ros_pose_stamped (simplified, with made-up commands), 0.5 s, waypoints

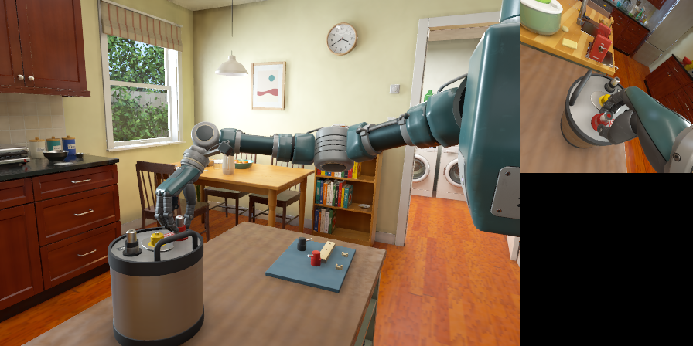R 650 -41 1042, -13 5 -99, 31 95 0, 18, tips 15 31 124, 24 64 126, 6 63 126, -10 40 61, -21 39 56. Base. Camera 147 521 1310, 46 -87 -19, -88 -47 2
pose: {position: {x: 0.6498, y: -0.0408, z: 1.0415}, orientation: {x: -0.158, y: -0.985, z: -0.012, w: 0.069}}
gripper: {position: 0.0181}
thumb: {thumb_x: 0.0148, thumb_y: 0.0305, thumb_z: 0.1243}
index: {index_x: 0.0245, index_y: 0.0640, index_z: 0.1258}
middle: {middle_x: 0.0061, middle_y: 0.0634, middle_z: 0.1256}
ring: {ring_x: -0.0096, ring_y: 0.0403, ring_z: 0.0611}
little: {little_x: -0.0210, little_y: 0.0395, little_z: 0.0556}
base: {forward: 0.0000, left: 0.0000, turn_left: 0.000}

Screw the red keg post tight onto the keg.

pose: {position: {x: 0.6484, y: -0.0408, z: 1.0420}, orientation: {x: -0.560, y: -0.825, z: -0.041, w: 0.061}}
gripper: {position: 0.0032}
thumb: {thumb_x: 0.0168, thumb_y: 0.0445, thumb_z: 0.1205}
index: {index_x: 0.0228, index_y: 0.0559, index_z: 0.1236}
middle: {middle_x: 0.0064, middle_y: 0.0560, middle_z: 0.1229}
ring: {ring_x: -0.0096, ring_y: 0.0412, ring_z: 0.0575}
little: {little_x: -0.0213, little_y: 0.0413, little_z: 0.0517}
base: {forward: 0.0001, left: 0.0001, turn_left: 0.001}
